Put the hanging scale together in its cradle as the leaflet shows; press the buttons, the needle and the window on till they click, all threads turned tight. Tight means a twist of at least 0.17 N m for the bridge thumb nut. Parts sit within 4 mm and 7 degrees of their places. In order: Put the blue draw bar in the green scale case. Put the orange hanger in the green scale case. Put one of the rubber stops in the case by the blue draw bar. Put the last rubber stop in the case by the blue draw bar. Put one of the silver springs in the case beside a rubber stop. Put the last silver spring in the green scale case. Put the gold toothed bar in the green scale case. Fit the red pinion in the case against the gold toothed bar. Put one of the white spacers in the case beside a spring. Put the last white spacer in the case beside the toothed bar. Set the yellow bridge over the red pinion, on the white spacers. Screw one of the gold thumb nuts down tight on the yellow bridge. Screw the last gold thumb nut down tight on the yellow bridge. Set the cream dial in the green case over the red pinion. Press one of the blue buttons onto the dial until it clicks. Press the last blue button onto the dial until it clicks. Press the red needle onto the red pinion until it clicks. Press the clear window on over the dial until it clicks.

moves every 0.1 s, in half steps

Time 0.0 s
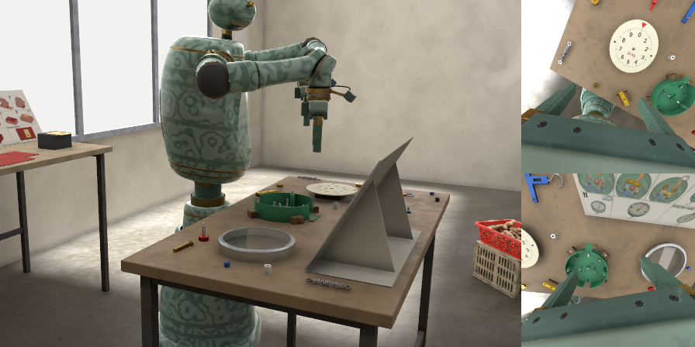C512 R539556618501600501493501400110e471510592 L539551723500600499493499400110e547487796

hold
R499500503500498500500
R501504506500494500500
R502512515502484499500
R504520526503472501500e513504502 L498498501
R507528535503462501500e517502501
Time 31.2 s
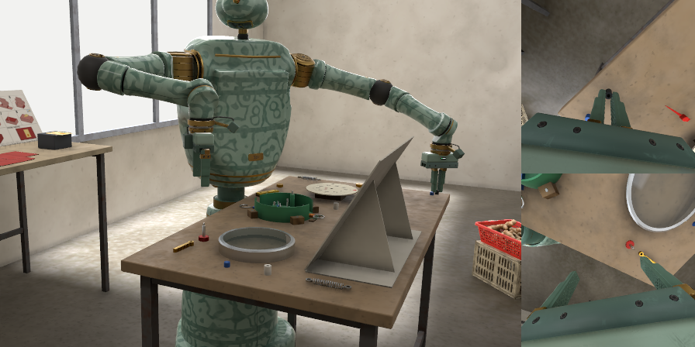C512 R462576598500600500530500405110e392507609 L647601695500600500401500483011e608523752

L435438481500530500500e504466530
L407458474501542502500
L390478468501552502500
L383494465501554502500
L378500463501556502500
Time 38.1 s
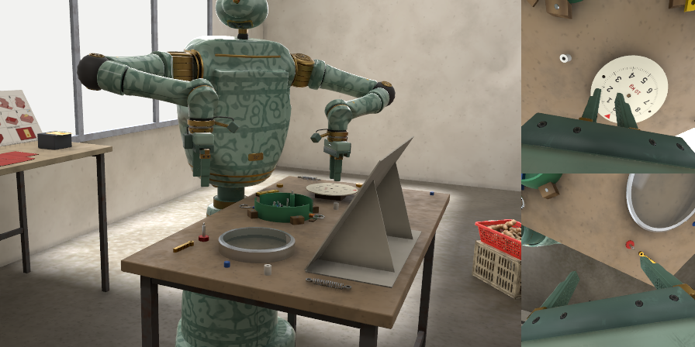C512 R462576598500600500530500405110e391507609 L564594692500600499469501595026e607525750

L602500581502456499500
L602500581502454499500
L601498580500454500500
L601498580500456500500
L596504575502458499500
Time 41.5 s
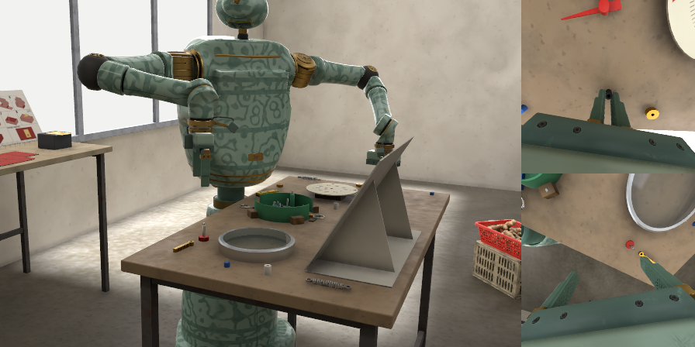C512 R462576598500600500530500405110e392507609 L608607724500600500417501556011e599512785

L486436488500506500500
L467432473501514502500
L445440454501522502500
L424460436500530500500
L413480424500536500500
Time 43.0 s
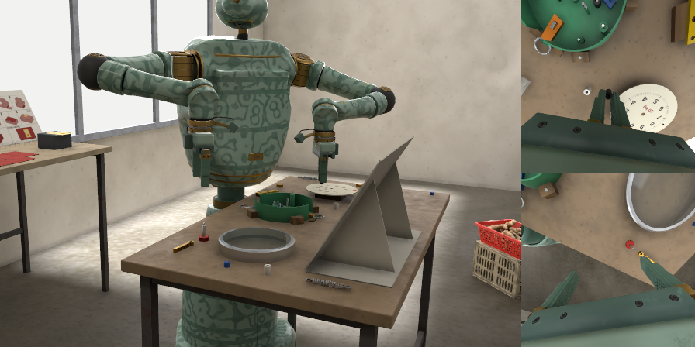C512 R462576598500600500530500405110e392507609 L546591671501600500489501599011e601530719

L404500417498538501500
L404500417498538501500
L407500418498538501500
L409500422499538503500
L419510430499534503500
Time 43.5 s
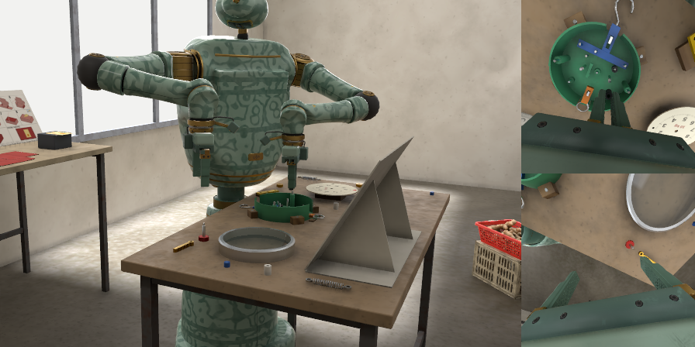C512 R462576598500600500530500405110e392507609 L521592650500600500524500597011e581532691

L432524440498528501500
L451536457498520501500
L471544475498512501500
L488542488
L498532497
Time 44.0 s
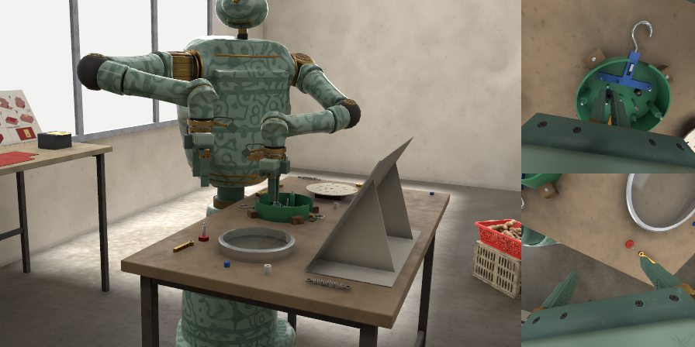C512 R462576598500600500530500405110e392507609 L509601640500600500540500592011e567539684

L500518500498500501500
hold
hold
hold
hold
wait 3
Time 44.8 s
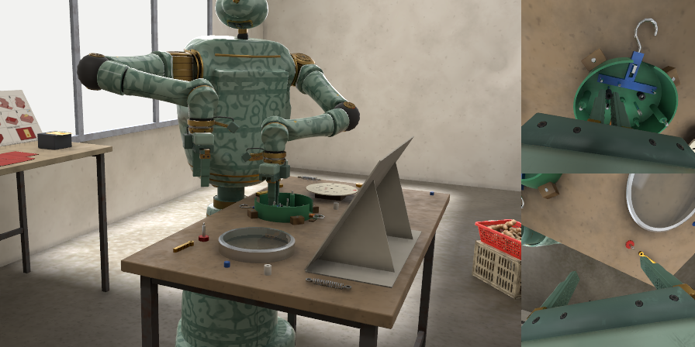C512 R462576598500600500530500405110e392507609 L509603640500600499540501592011e566540685

L500502500
L500506500501500502500
L498508501
L498508501
L500508500
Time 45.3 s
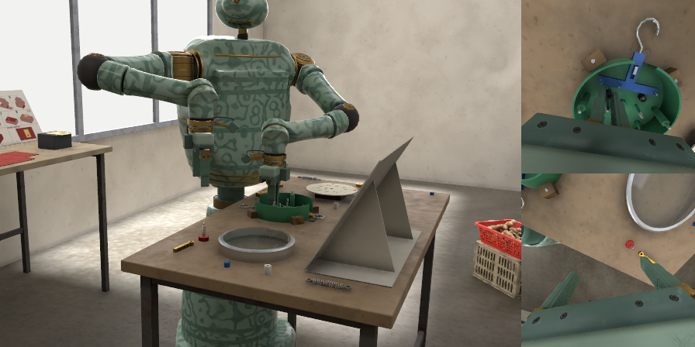C512 R462576598500600500530500405110e392507609 L509605640499600500540501592011e566541685

L501510502
L501510502
L500510500
L500508500
L498508501
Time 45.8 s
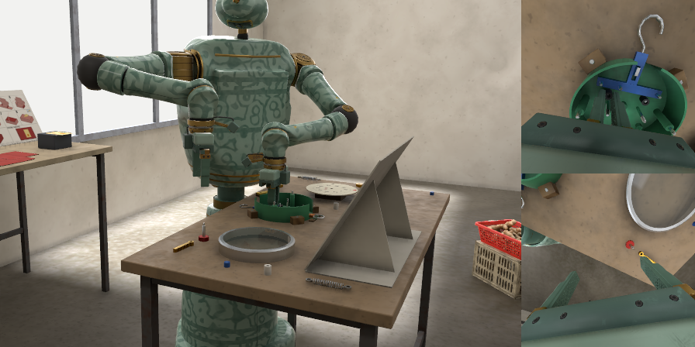C512 R462576598500600500530500405110e392507609 L509607640499600500540501592012e565543686

L499508503
hold
hold
L500500500
L500500500500500500497
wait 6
L500500500500500500510
L500500500500500500506
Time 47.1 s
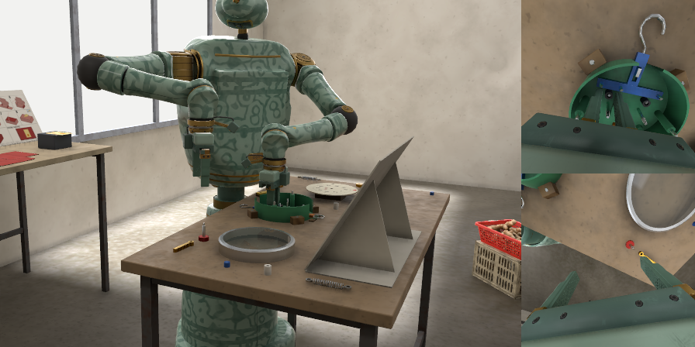C512 R462576598500600500530500405110e392507609 L509608640499600500540501592021e565543686

hold
hold
L500496500
L501486502
L501472502
L501454502
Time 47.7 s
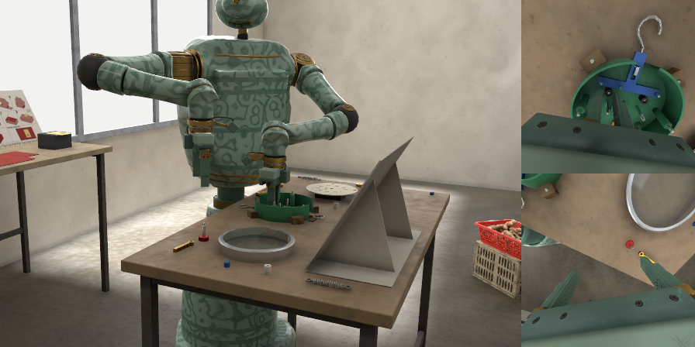C512 R462576598500600500530500405110e392507609 L509605640499600500540501592018e566542686

L500444500
L498446501
L498454501
L500468500
L500480500
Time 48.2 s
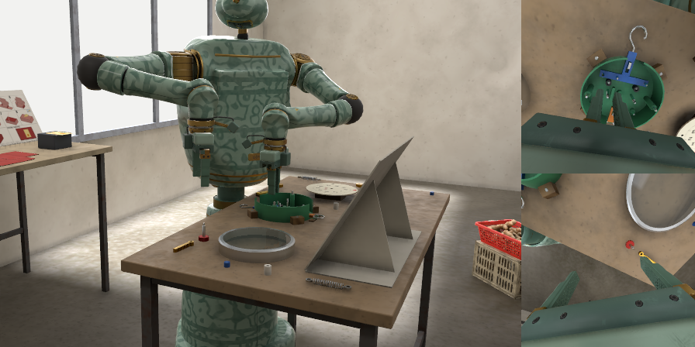C512 R462576598500600500530500405110e392507609 L509593640499600499540501592018e569534683

hold
L498496501
hold
hold
B500499501
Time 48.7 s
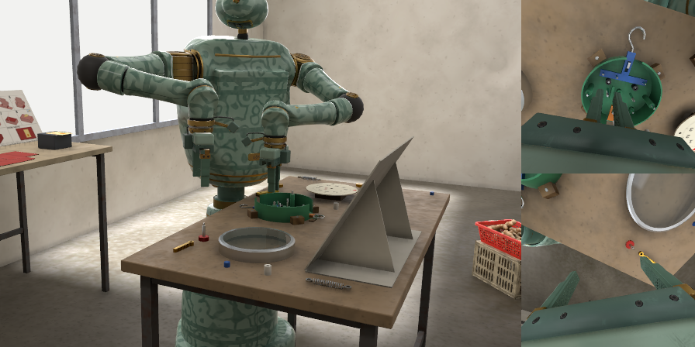C512 R462576598500600500530500405110e392507609 L509592640499600500540501592018e569533683

B499496508
B496489519
B494480532
B492473544
B491467554
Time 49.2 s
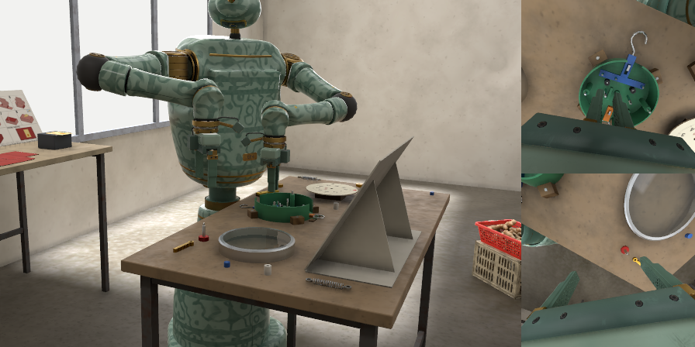C512 R466576595500600500538500408110e394507600 L509592641499600500532501595018e564533688

B490463562
B489460567
B489458569
B489458569
L500500500 B489460566
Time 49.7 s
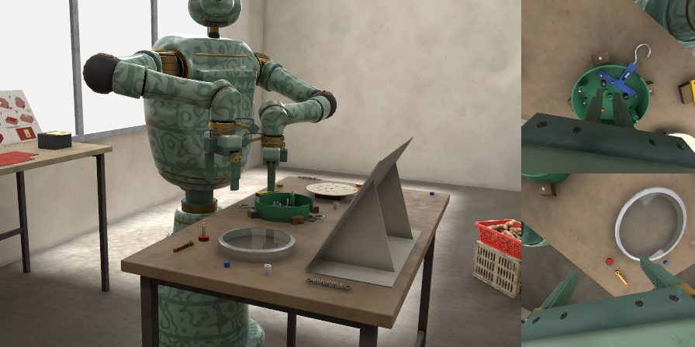C512 R477576588500600500559500420110e407507575 L508592643499600499508501600018e550533702

B490464560
B491468552
B493474543
B495481531
B497489518
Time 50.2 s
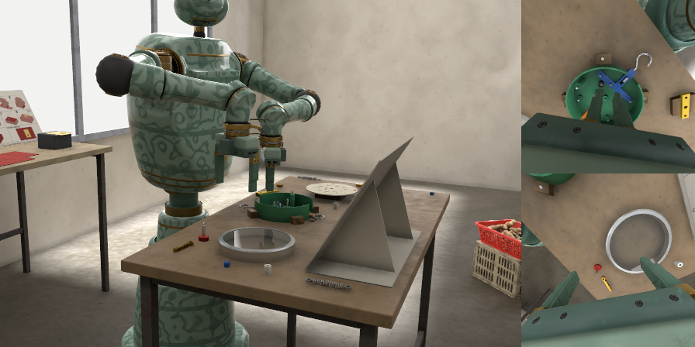C512 R486576584500600500573500432110e419507559 L506592643500600499489501599018e538533710

hold
hold
hold
hold
hold
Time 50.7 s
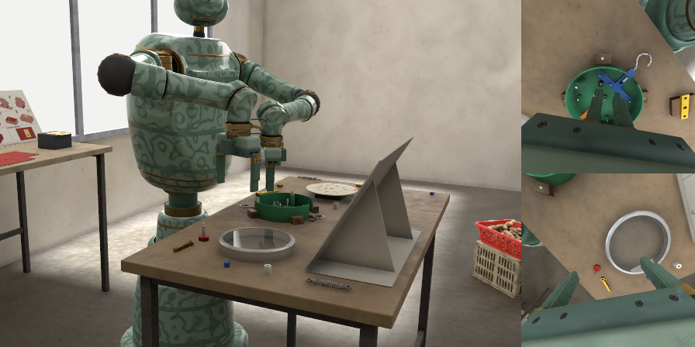C512 R487576584500600500574500432110e420507558 L507592644499600499489501599018e537533710

L505500516500492500507
L511500533500480500500
L519500556500466500500
L526500575500456500500
L534500596500444500500
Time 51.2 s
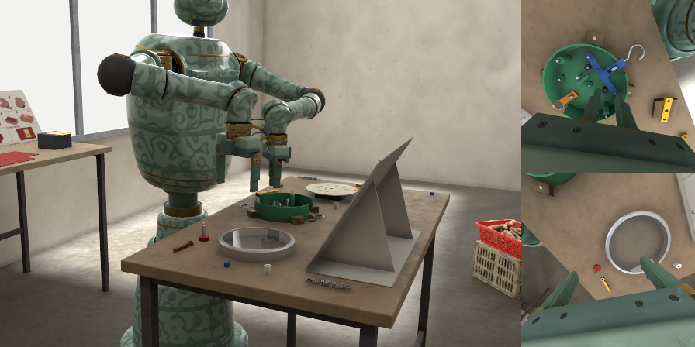C512 R487576584500600500574500432110e420507558 L511592657500600499462501593025e542532721

L538500610502434499500
L539500621502430499500e525488620
L540500623502428499500
L540502623503426501500
L542502622501426502500
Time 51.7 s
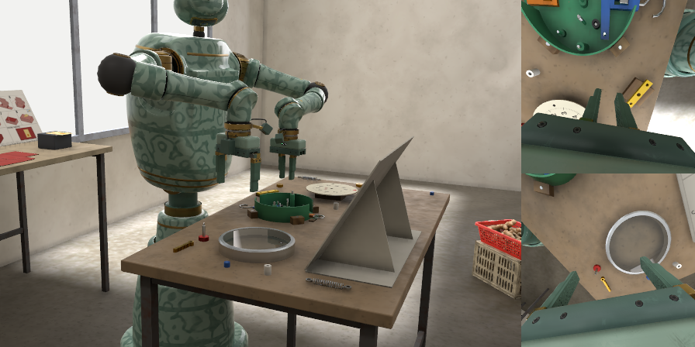C512 R487576584500600500574500432110e420507558 L522592688500600499414501551025e548528752

L542502622500428500500
L540502623502428499500
L540500623503428501500
L541500620503428501500
L541502620502428499500
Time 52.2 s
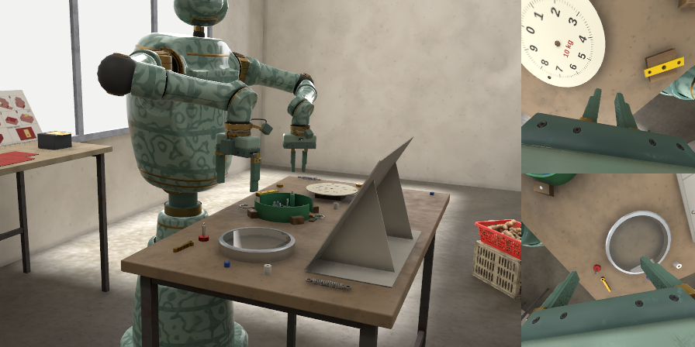C512 R487576584500600500574500432110e420507558 L533593717500600499400500493025e538521788

L541502620502428499500
L541500620500428500500
L540502618501428502500
L539502616501430502500
L538506610502434499500
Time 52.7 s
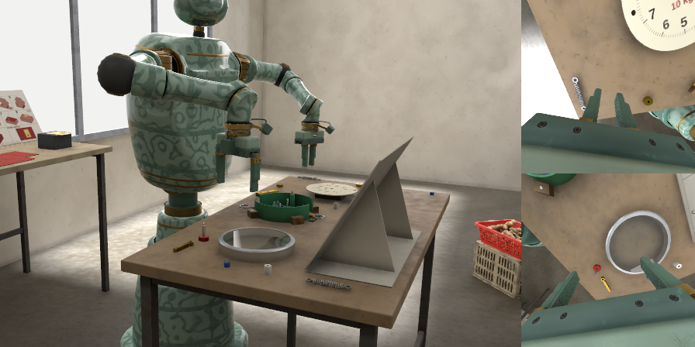C512 R487576584500600500574500432110e420507558 L545593751500600500430500429025e517512811

L533518594502444499500
L526532575502456499500
L517542548500470500500
L508544525500484500500
L503534510
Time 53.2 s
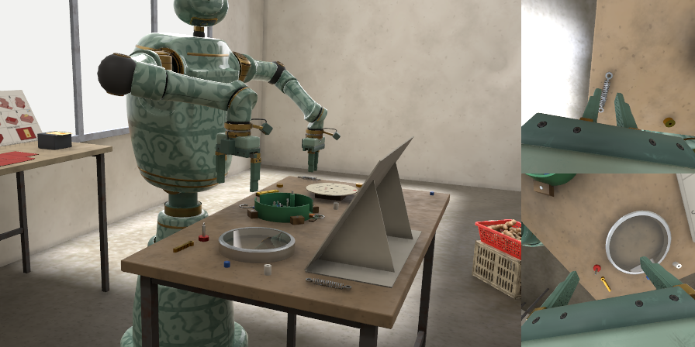C512 R487576584500600500574500432110e420507558 L550603766500600500455499411025e511510815

L502522503
L498512501
hold
hold
hold
hold
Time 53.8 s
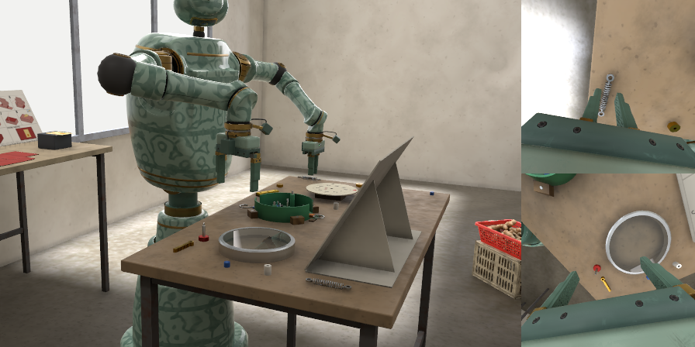C512 R487576584500600500574500432110e420507558 L550605766500600500454500411025e512511814

L504512500
L509524499
L507526500
L503520501
hold
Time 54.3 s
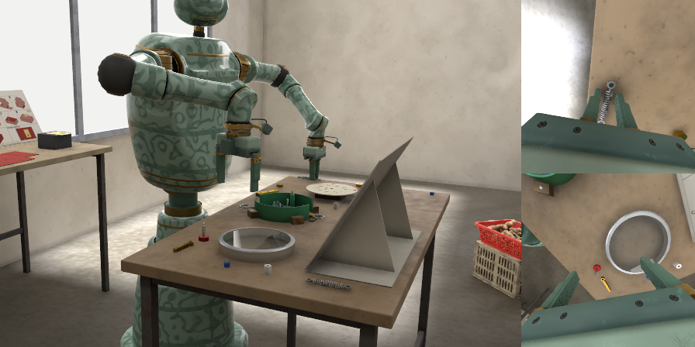C512 R487576584500600500574500432110e420507558 L552611766500600500454500411025e515513813

L500502500
L500500500
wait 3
L500498500502500499483
hold
hold
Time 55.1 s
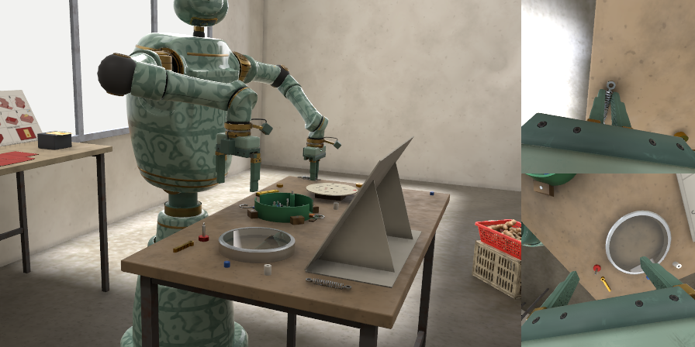C512 R487576584500600500574500432110e420507558 L552611766500600501454501411012e515513813

hold
L499492498
L499478498500500500495
L497458495
L494438485
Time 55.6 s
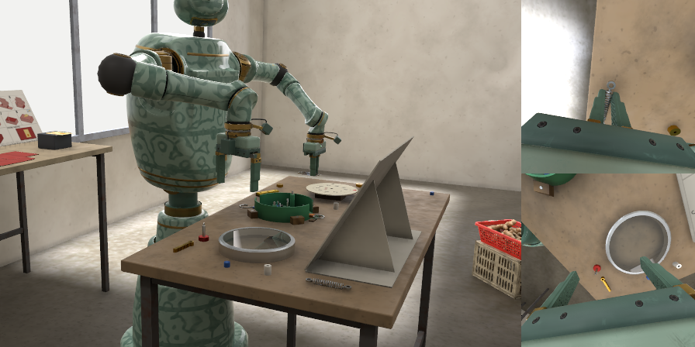C512 R487576584500600500574500432110e420507558 L551604765500600501454501411012e513512814

L491430461
L485438432498498501500
L480458405
L476480389501498502500
L475494380e579532434
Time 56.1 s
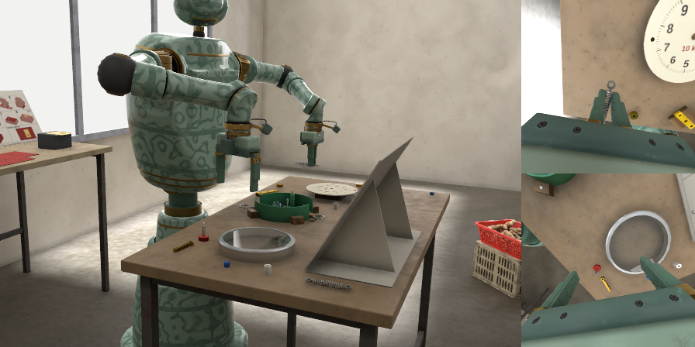C512 R487576584500600500574500432110e420507558 L546593743500600500456500410012e520514809

L476500377500498500500e582528423
L474500378
L472500379
L472500379498498501500
L474500378
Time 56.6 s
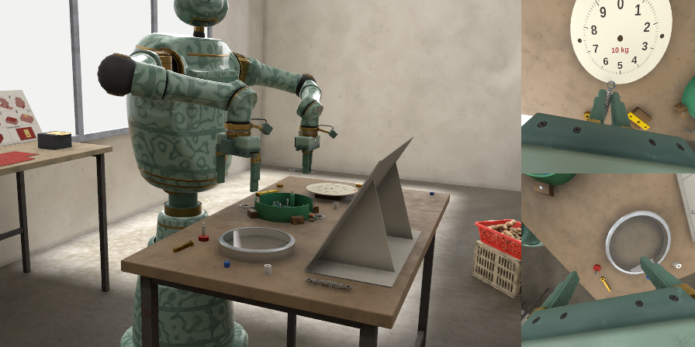C512 R487576584500600500574500432110e420507558 L539593710499600500457500410012e540521784

L475498380499498498500
L475498380
L474500378498498501500
L474500378498498501500
L475500384
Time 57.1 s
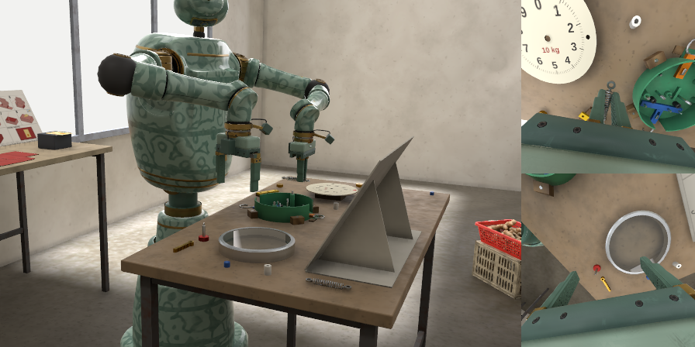C512 R487576584500600500574500432110e420507558 L532593678499600501459500409012e549525751

L477500391497498499500
L479500403
L483502417
L487512440498498501500
L493528465
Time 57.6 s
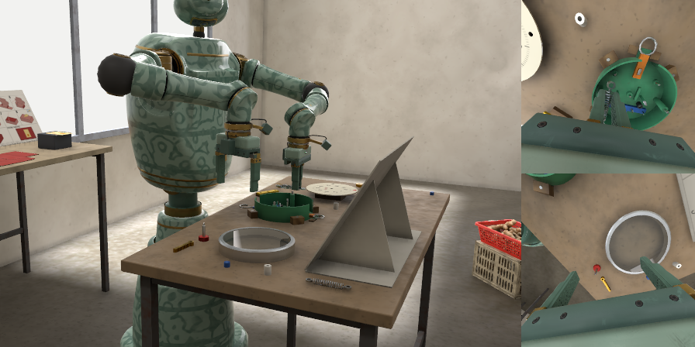C512 R487576584500600500574500432110e420507558 L527595656499600500460499408012e546527727

L498534485
L500526496
L500516500
hold
hold
